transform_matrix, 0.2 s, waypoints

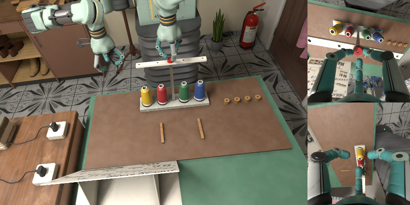R 349 -275 300, 0 0 -100, -80 59 0, 46, tips 0 -31 132, 27 16 132, -26 16 133. L 356 -15 316, 0 1 -100, -63 78 0, 26, tips 0 21 146, 16 -14 147, -19 -9 147. Base. Camera 1073 -63 878, -64 -5 -76, 6 99 -12
right matrix: -0.594 -0.804 -0.003 0.349 -0.804 0.594 0.003 -0.275 -0.001 0.005 -1.000 0.300; gripper: 0.046; thumb: 0.000 -0.031 0.132; index: 0.027 0.016 0.132; middle: -0.026 0.016 0.133
left matrix: -0.779 -0.627 0.000 0.356 -0.627 0.779 0.006 -0.015 -0.004 0.005 -1.000 0.316; gripper: 0.026; thumb: 0.000 0.021 0.146; index: 0.016 -0.014 0.147; middle: -0.019 -0.009 0.147
base: 0.000 0.000 0.000

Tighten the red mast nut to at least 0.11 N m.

right matrix: -0.594 -0.804 -0.003 0.349 -0.804 0.594 0.004 -0.275 -0.002 0.004 -1.000 0.300; thumb: 0.000 -0.031 0.133; middle: -0.027 0.016 0.132
left matrix: -0.685 -0.728 -0.002 0.355 -0.728 0.685 0.007 0.022 -0.004 0.006 -1.000 0.331; gripper: 0.037; thumb: 0.000 0.026 0.146; index: 0.022 -0.016 0.147; middle: -0.024 -0.013 0.147
